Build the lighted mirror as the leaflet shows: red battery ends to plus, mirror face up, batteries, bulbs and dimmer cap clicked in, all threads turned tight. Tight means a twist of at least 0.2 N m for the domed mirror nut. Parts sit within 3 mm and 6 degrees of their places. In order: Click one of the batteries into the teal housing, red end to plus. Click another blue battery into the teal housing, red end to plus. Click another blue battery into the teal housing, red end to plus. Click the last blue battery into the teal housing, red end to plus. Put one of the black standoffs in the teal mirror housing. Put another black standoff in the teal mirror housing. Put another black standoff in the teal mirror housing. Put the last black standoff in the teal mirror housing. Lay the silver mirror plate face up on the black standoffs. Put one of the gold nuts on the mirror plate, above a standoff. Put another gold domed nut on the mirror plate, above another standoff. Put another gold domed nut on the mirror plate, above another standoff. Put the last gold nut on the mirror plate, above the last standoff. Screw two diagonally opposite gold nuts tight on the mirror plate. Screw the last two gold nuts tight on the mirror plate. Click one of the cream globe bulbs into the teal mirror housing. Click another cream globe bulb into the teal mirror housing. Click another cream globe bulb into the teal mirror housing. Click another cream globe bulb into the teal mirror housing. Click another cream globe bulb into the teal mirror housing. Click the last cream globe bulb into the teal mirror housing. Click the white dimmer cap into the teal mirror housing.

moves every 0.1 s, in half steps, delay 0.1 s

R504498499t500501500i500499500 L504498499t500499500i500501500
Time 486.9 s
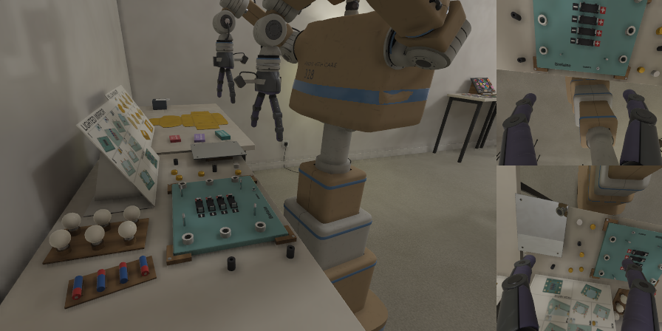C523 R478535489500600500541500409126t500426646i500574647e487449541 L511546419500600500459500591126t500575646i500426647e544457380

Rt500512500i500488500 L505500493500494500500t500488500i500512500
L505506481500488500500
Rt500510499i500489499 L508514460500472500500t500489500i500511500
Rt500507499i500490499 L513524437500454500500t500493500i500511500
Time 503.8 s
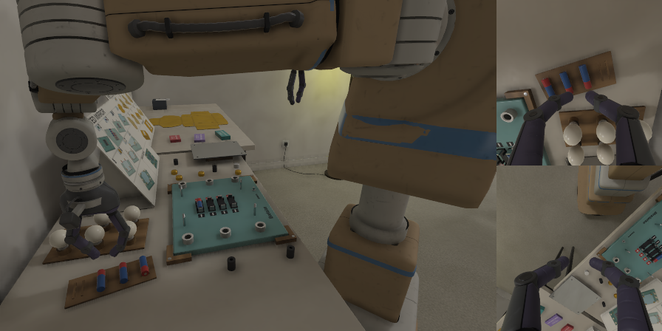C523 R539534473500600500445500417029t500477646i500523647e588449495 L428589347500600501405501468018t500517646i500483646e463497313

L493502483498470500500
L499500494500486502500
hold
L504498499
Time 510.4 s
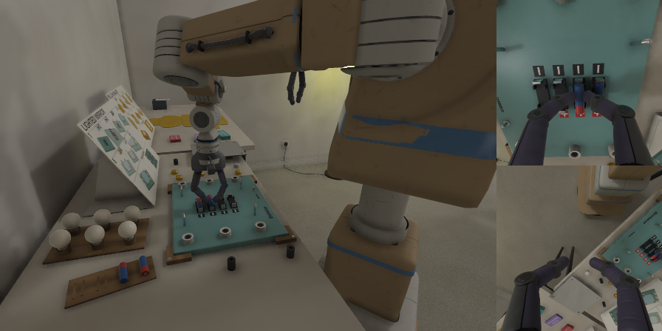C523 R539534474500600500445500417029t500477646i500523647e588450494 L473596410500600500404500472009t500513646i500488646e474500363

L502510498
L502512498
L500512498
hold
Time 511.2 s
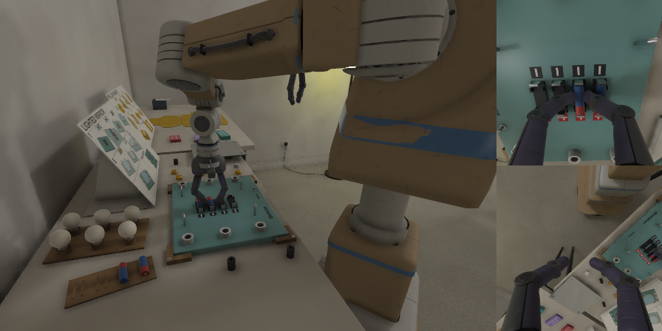C523 R539535474500600499445500417029t500477646i500523647e588450494 L473597410500600500404500472009t500513646i500488646e474501363

hold
hold
L502494498t500496498i500506498
L502492498t500499500i500499500
L502482498t500502500i500498500
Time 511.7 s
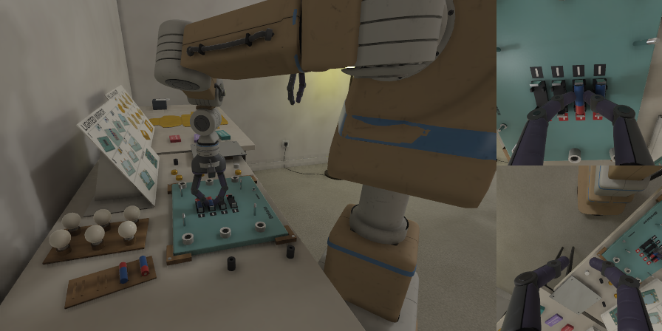C523 R539534474500600500445500417029t500477646i500523647e588450494 L473597410500600500404500472009t500513646i500488647e474501363

L499472494t500504500i500496500
L491460481500498500500
L480454460500494500500
L460460431500492500500
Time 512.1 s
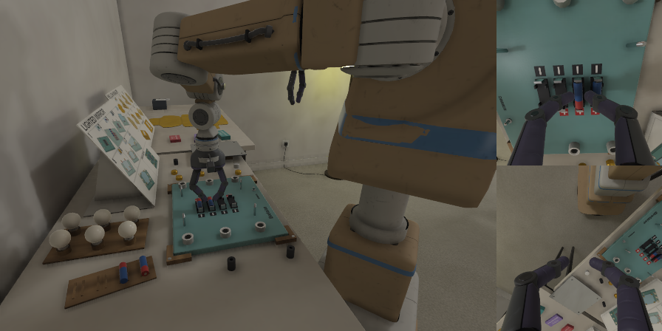C523 R539534474500600499445500417029t500477646i500523647e588450495 L471590407500600500404500471016t500517646i500484647e471496358

L444472407500492500500
L438484394500492500500e468482404
L436490390500490500500e474482407
L435494388500490498500
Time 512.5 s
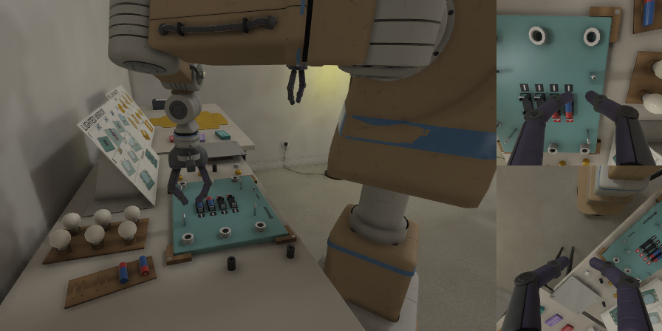C523 R539534473500600499445500417029t500477646i500523647e588449495 L459586388499600501406500466017t500517646i500483647e464492337

L436496392500490498500
L436498392498490500500
L436500394498490502500
L441506399498492500500
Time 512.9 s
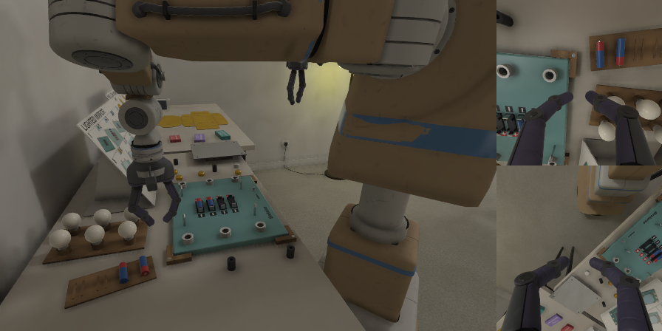C523 R539534473500600500445500417029t500477646i500523647e588449495 L445585365500600500409500459017t500517646i500483647e463491318

L452512416500494500500
L470518446500494500500
L486518474
L496510488498498502500
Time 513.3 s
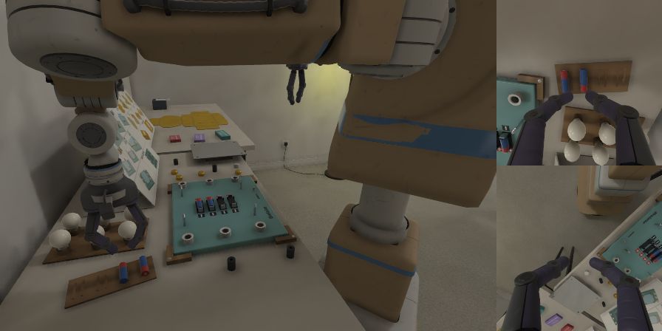C523 R539534473500600500445500417029t500477646i500523647e588449495 L436589350501600501411501454017t500517646i500483647e463494311

L502502498
hold
hold
hold
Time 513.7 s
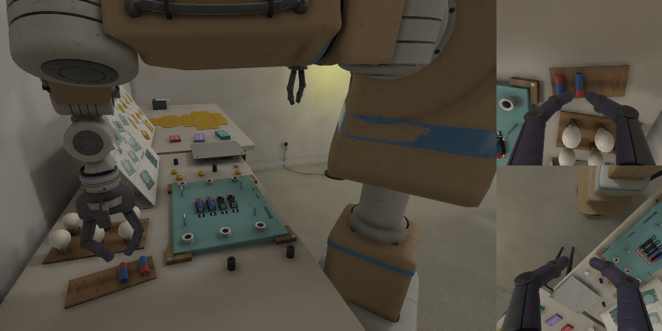C523 R539534473500600500445500417029t500477646i500523647e588449495 L435590349500600500411500454017t500517646i500483647e464494311

hold
L504496501
L505496503
hold
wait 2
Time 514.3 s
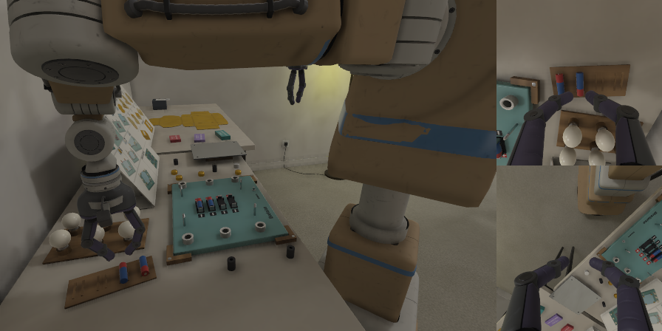C523 R539534473500600500445500417029t500477646i500523647e588449495 L436590350500600500411500454017t500517646i500483647e463494312

L505506495t500503500i500497500
L505518491
L505534491
L505544493
L503540495
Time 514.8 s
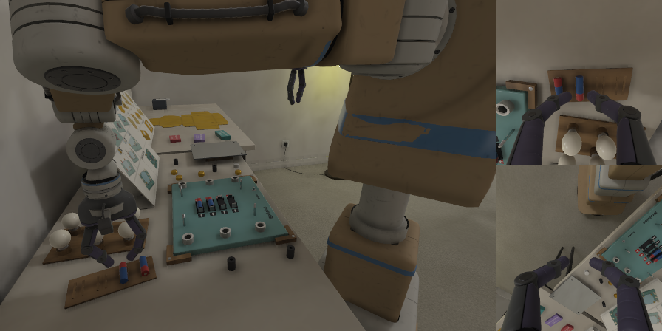C523 R539534473500600500445500417029t500477646i500523647e588449495 L436596348500600500411500454023t500520646i500481647e464498312

L502526498
L504512499
hold
hold
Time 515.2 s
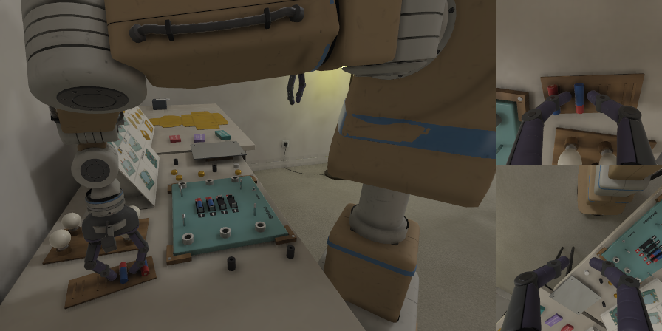C523 R539534473500600500445500417029t500477646i500523647e588449495 L436601348500600500411500454023t500520646i500481647e464500313

L502496500
Lt500495500i500505500
hold
Lt500495500i500505500
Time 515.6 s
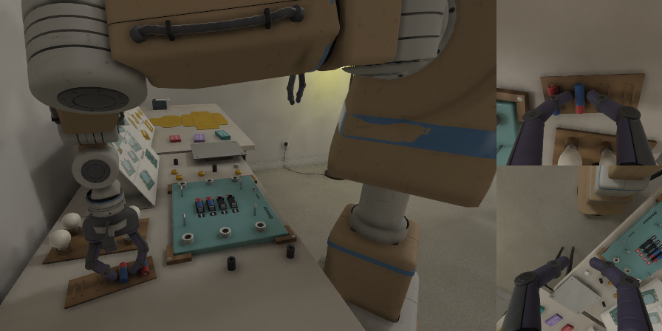C523 R539534473500600500445500417029t500477646i500523647e588449495 L436601348500600500411500454017t500517646i500484647e464500313

Lt500495500i500506500
Lt500495500i500505500
Lt500499500i500506500
Lt500497499i500505498
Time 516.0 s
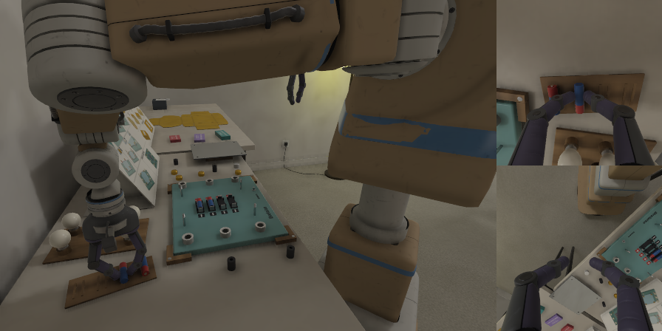C523 R539534473500600500445500417029t500477646i500523647e588449495 L436601348500600500411500454010t500514647i500487648e464500313

Lt500494497i500510495
L502496500t500491496i500511494
L502486500
L505470503500502500500t500491497i500512496
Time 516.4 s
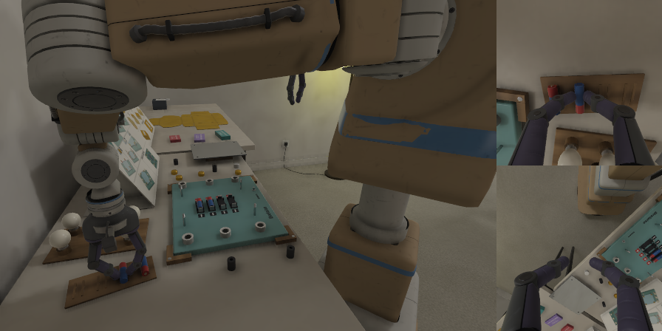C523 R539534473500600500445500417029t500477646i500523647e588449495 L436601348500600500411500454008t500513646i500488646e464500313

L512450514500504500500e496472503
L524438529500504500500e495462509
L542442557500506500500
L558452581500508500500
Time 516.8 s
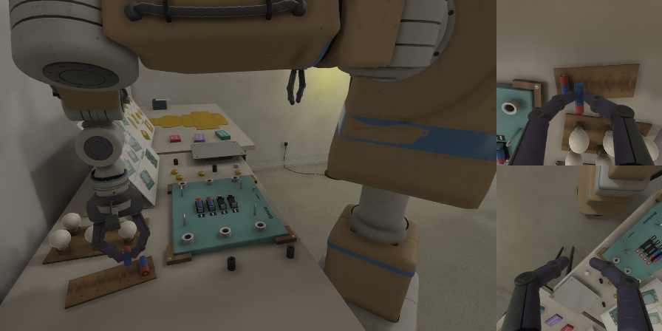C523 R539534473500600500445500417029t500477646i500523647e588449494 L441590354500600500410500457008t500513646i500488647e463493313

L568466593500508500500
L570478595500506498500
L571488597500508498500
L573492599500508498500
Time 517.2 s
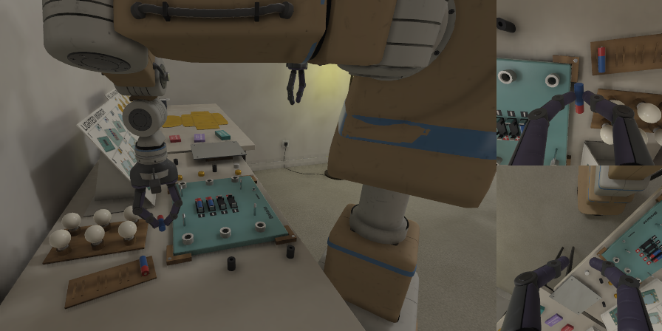C523 R539534473500600500445500417029t500477646i500523647e588449494 L454585375500600500407500462008t500512646i500488647e462492327

L573494599500508500500e512504597
L573496599500508500500e519492606
L573498599502508500500e527488605
L568498593502508500500e534496598
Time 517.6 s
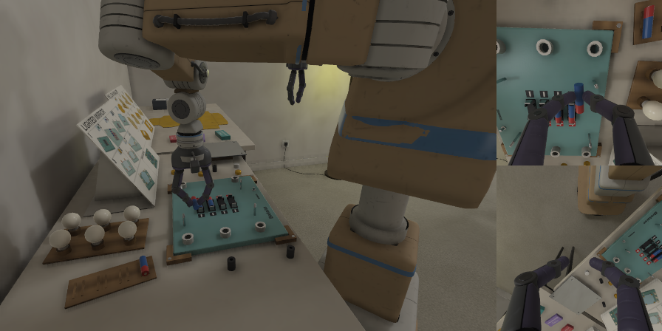C523 R539534473500600500445500417029t500477646i500523647e588449494 L469585396500600500405500468008t500512646i500488647e466491348

L560504582500508500500e539510589
L553510571500506500500e540516579
L535514544502504500500e527512547
L519514521e516510524
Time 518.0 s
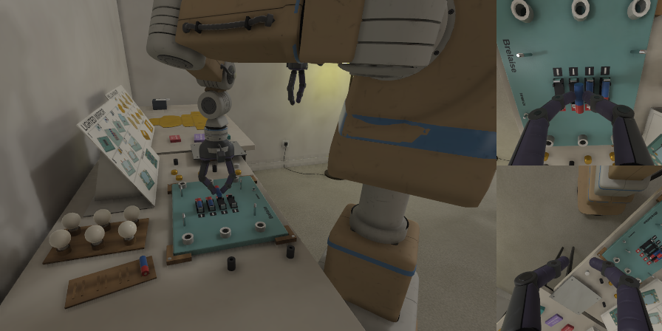C523 R539535474500600499445500417029t500477646i500523647e588450494 L480587411500600499404500472008t500512646i500488647e474493364

L507508505e506510511
hold
L500498498
hold
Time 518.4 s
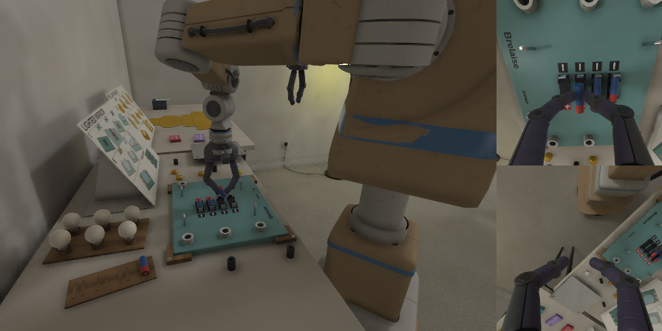C523 R539534474500600500445500417029t500477646i500523647e588450494 L481589412500600500404500472008t500512646i500488647e475494365

L500500498
L499510496
L497520496
L497524496
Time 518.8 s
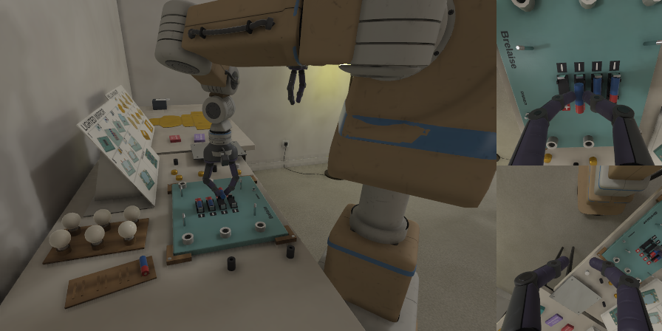C523 R539534474500600500445500417029t500477646i500523647e588450494 L480591412500600500404500472008t500512646i500488647e475496365

L500522498
L500518498
L502514498
L501512496
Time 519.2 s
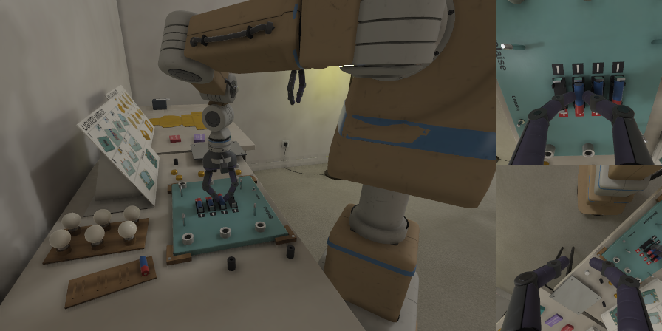C523 R539534474500600500445500417029t500477646i500523647e588449495 L480596412500600500404500472008t500512646i500488647e476499366

L500510498
L500512498
L500512498
hold
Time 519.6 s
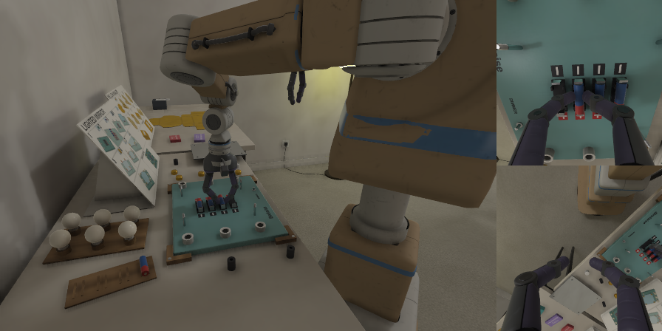C523 R539534474500600500445500417029t500477646i500523647e588450494 L480597412500600500404500472008t500512646i500487647e476500366

hold
L502500498
L502496498
L502496498t500493497i500513494
hold
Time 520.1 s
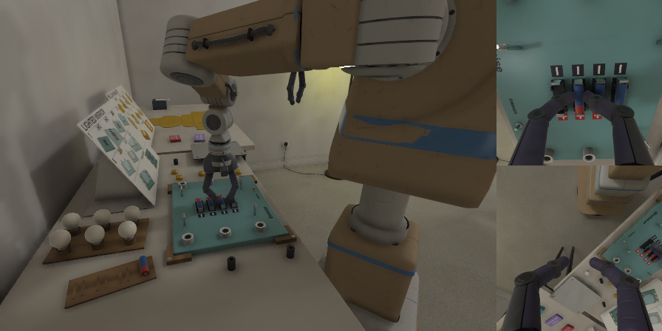C523 R539535474500600499445500417029t500477646i500523647e588450494 L480597412500600500404500472008t500512646i500487647e476500366

hold
L500496498t500496499i500507498
L500492498t500499500i500500501
L500484498t500502500i500498500
L499472496t500504500i500496500
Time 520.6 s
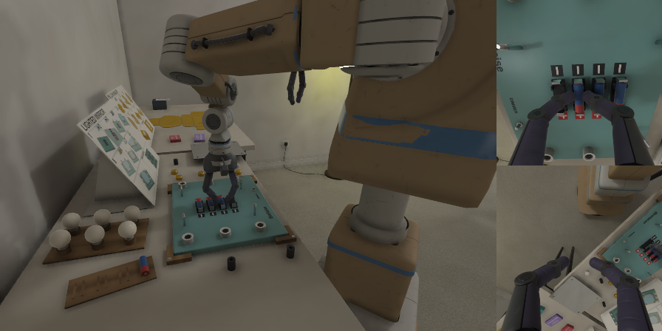C523 R539534474500600500445500417029t500477646i500523647e588450494 L480596412500600500404500472010t500512646i500486648e475499365

L491460481500498500500t500505500i500495499
L480456462500496500500i500497500
L462460435500494500500
L447472411500492498500
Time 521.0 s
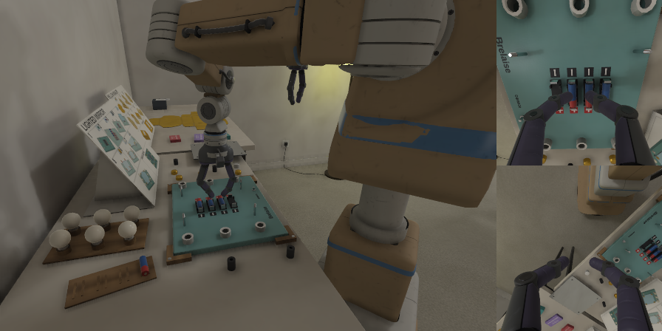C523 R539534474500600499445500417029t500477646i500523647e588450495 L475588405499600501405499470018t500517646i500483647e470493357

L439482396500492498500
Re496500499 L434488392498490500500e470484403
L436494394498490500500e477486408
L436498394498490498500e485492409
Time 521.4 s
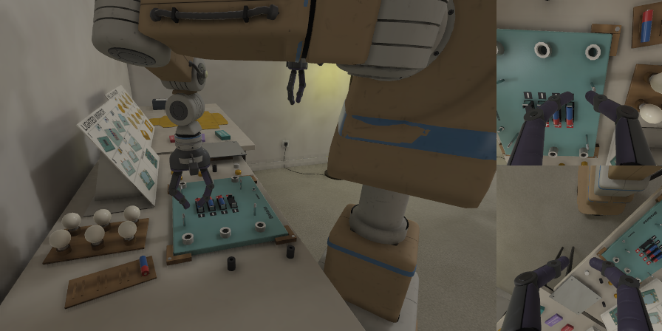C523 R539534473500600500445500417029t500477646i500523647e588449494 L461585383499600500407500463018t500517646i500483647e463490336

L437498396500492500500e493496410
L437500396500492500500
L442506405500492500500
L452516418498492500500
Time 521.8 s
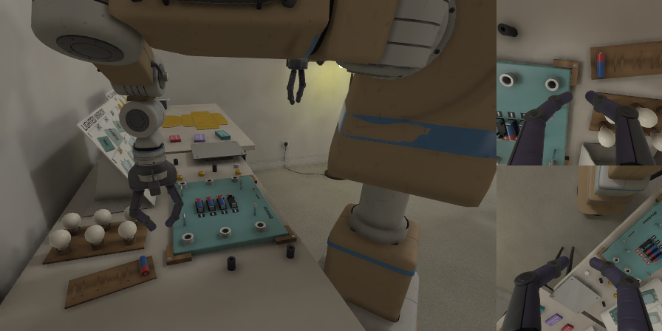C523 R539534473500600500445500417029t500477646i500523647e588449495 L448586362501600501410501457018t500517646i500483647e463490317

L470518448
L486518472498496502500
L497510492
hold
